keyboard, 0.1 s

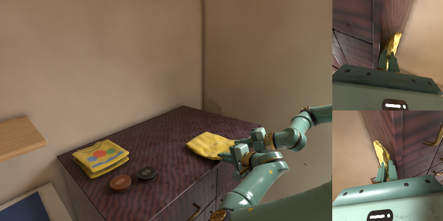R 297 459 753, -75 36 55, 29 93 -21, 8. L 198 459 659, -52 35 78, -20 -94 29, 6. Base. Camera 487, -2 35 94, 100 6 0

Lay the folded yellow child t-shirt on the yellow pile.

R> a1 r5 w1 x1 L> a1 r5 w1 k1 x1
